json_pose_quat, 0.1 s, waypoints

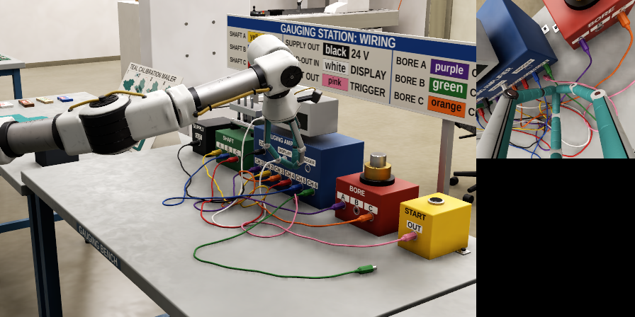R 817 -371 986, 34 25 -91, -72 -55 -42, 0, tips 0 -4 200, 6 3 200, -4 4 201. Base. Camera 98 -1719 1447, 38 88 -28, 92 -40 -1
{"arm": {"position": [0.817, -0.371, 0.986], "rotation": [0.193, -0.875, 0.432, -0.100], "gripper": 0.000, "thumb": [0.000, -0.004, 0.200], "index": [0.006, 0.003, 0.200], "middle": [-0.004, 0.004, 0.201]}, "base": [0.000, 0.000, 0.000]}

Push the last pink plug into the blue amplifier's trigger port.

{"arm": {"position": [0.817, -0.370, 0.986], "rotation": [0.195, -0.875, 0.433, -0.095], "thumb": [0.000, -0.002, 0.199], "index": [0.000, 0.000, 0.198], "middle": [0.000, 0.000, 0.198]}}
